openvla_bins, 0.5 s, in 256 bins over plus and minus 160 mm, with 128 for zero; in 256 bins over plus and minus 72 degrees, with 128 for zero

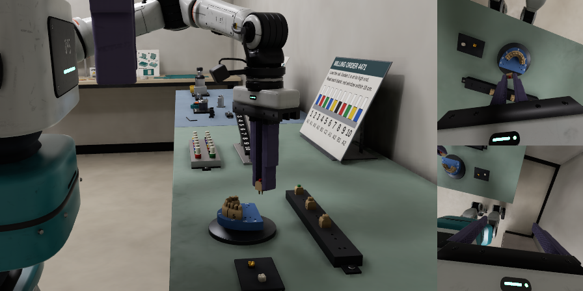R -78 -67 345, 1 97 24, 17 23 -96, 128. L 81 63 776, 2 97 23, -53 -18 83, 16. Base. Camera 336, -2 -97 -23

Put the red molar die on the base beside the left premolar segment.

128 128 128 128 128 128 255 108 132 149 128 152 134 16 128 128 128
